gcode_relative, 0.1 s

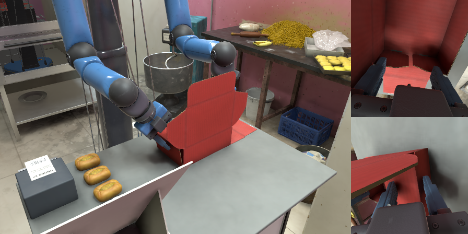R 540 -97 116, 13 59 -80, 3 -81 -59, 49. L 528 109 115, 0 1 -100, -100 -1 0, 83. Base. Camera 1125 -506 604, -70 51 -50, 59 81 0

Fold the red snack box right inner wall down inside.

T1 G91 G1 X-0.1 Y4.8 Z-0.8 A-3.7 B-0.3 C-0.2 S49.1
T2 G91 G1 X0.0 Y0.0 Z0.0 A0.0 B0.0 C0.0 S83.3
